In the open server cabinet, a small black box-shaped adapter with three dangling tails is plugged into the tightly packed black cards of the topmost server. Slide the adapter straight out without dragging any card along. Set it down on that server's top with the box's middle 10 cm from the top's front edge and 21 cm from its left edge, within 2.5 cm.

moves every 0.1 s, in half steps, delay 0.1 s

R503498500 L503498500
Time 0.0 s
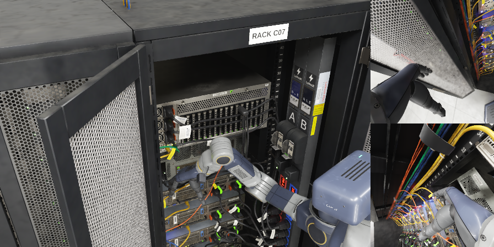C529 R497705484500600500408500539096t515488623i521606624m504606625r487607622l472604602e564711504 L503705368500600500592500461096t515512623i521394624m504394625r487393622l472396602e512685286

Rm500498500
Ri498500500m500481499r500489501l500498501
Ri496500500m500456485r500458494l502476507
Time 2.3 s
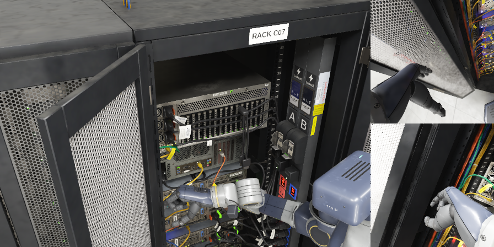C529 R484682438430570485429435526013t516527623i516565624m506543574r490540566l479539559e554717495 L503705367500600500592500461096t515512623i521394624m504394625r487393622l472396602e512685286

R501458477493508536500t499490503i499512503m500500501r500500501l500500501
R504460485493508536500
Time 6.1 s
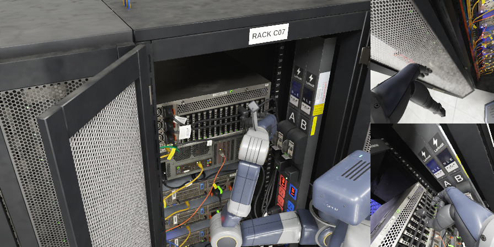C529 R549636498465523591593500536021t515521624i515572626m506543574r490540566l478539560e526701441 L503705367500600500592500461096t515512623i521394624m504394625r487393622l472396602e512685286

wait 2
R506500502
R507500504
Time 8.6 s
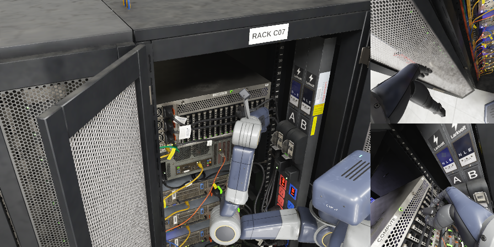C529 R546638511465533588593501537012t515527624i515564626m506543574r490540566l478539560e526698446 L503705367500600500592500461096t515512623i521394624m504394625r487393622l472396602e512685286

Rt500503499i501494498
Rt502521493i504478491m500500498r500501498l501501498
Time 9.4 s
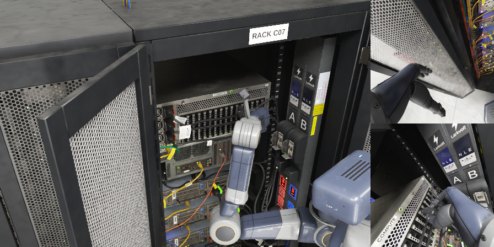C529 R546638511465533588593500537006t515531624i516560625m506544570r490540562l479540556e526698446 L503705367500600500592500461096t515512623i521394624m504394625r487393622l472396602e512685286

hold
Rm500500497r500501497l500501498
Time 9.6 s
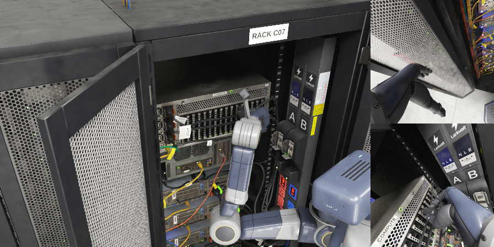C529 R546638511465533588593500537006t515531624i516561625m506544568r490540560l479540554e526698446 L503705367500600500592500461096t515512623i521394624m504394625r487393622l472396602e512685286

hold
R505498497i509458474m500500497r500501498l500501498
hold
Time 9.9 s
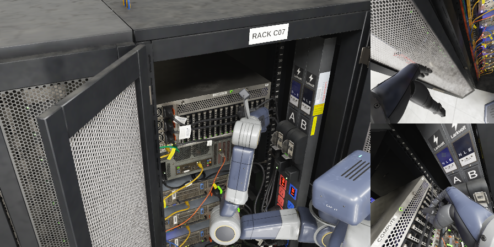C529 R546638511465533588593501537006t515531624i516561625m507544566r490541558l479540553e526698446 L503705367500600500592500461096t515512623i521394624m504394625r487393622l472396602e512685286

hold
Rm500501498r500501499l500501499
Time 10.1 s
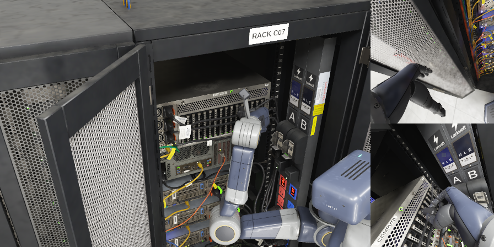C529 R546638511465533588593500537006t515531624i516561625m507544564r490541557l478541552e526698446 L503705368500600500592500461096t515512623i521394624m504394625r487393622l472396602e512685286

hold
R507498495
R508498491r499501499
R510498485
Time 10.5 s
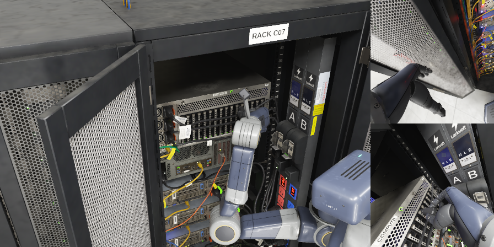C529 R546638511465533588593500537007t515531624i516561625m507545563r490542556l478542551e526698446 L503705368500600500592500461096t515512623i521394624m504394625r487393622l472396602e512685286

R514498477
R516498469
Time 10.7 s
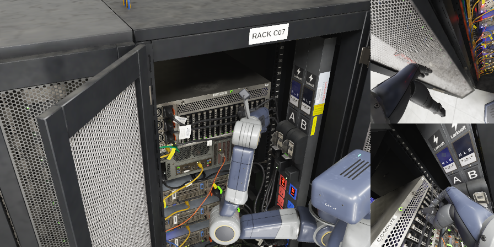C529 R546638510465533588593500537007t515531624i516561625m507545563r490542556l478542551e526698446 L502705368500600500592500461096t515512623i521394624m504394625r487393622l472396602e512685286

R520496460
R523494454
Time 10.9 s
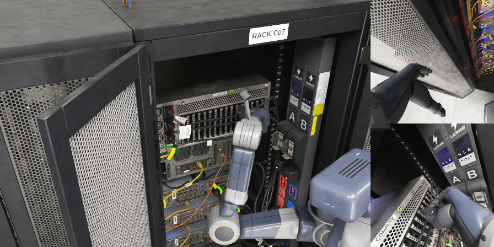C529 R546639510465533587593500537007t516531624i516561625m507545563r490542556l478542551e526698445 L502705369500600500592499461096t515512623i521394624m504394625r487393622l472396602e512685286

R519494459e499498476 L506498490
R513498472e499498463
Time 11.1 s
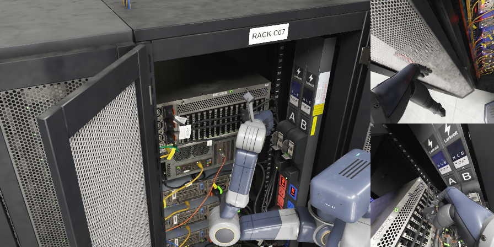C529 R549638505465533588593501537007t515531624i516561625m507545563r490542556l478542551e526698443 L503705368500600500592500461096t515512623i521394624m504394625r487393622l472396602e512685286

R507502485e501496464
R505502494e501498477
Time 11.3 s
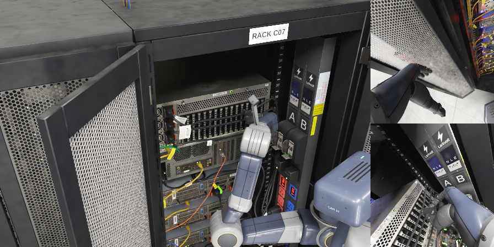C529 R550638500465532588593501537007t515531624i516561625m507545563r490542556l478542551e526697439 L503705366500600500592500461096t515512623i521394624m504394625r487393622l472396602e512685286

R506502499
L504500501
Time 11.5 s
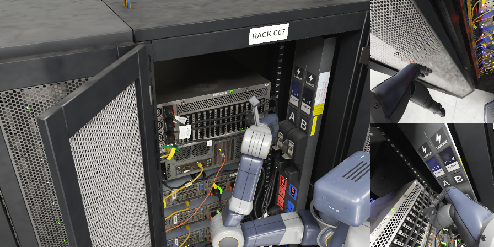C529 R550638499465533588593501537007t515531624i516561625m507545563r490542556l478542551e526697436 L503705367500600500592500461096t515512623i521394624m504394625r487393622l472396602e512684286

hold
hold
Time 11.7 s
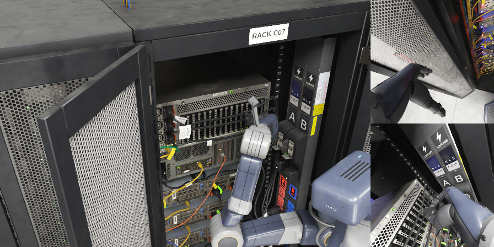C529 R550638500465533588593500537007t515531624i516561625m507545563r490542556l478542551e526697436 L502705368500600500592500461096t515512623i521394624m504394625r487393622l472396602e512685286

hold
hold
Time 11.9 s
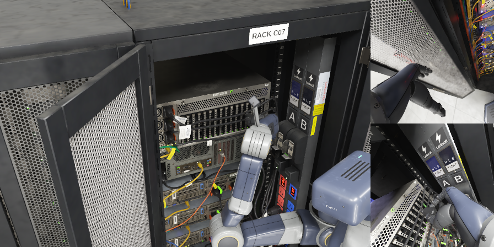C529 R551638499465533588593501537007t515531624i516561625m507545563r490542556l478542551e526697436 L503705367500600500592500461096t515512623i521394624m504394625r487393622l472396602e512685286

L503498503
hold
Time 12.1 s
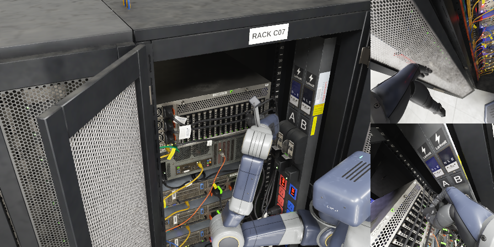C529 R551638499465533588593501537007t515531624i516561625m507545563r490542556l478542551e526697436 L503705367500600500592500461096t515512623i521394624m504394625r487393622l472396602e512685286

hold
hold
